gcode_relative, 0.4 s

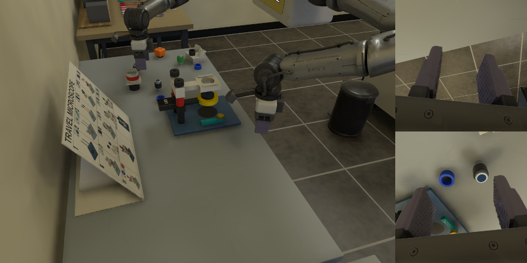R 565 -101 158, -1 0 -100, -27 -96 0, 71. L 280 410 159, 0 0 -100, -45 -89 0, 44. Base. Camera 645 1016 694, -21 -74 -64, -96 27 -1

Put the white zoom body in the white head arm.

T1 G91 G1 X19.1 Y-52.5 Z-26.9 A0.0 B-0.1 C1.4 S71.1
